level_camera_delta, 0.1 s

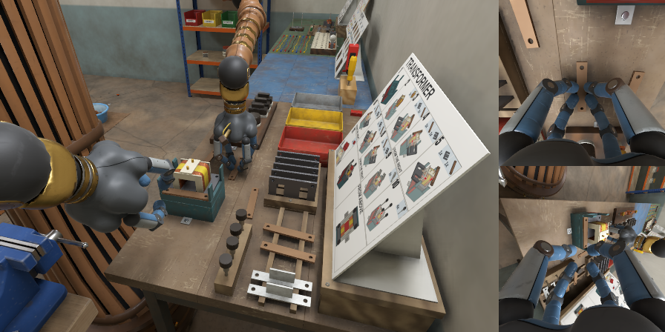R -186 357 419, 17 71 69, 81 -50 31, 35, tips 0 -28 179, 27 0 179, 0 27 179, -27 0 179. L -41 522 752, 0 100 0, -86 0 -52, 19, tips 0 19 178, 20 -2 178, 2 -20 178, -20 2 177. Base. Camera 542, 0 58 82, 100 0 0

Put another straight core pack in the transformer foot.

R500500500500500500501t500501500i500500500m500500500r500500500 L501488500500500500485t500496498i494502497m498507497r505498497 B500500500
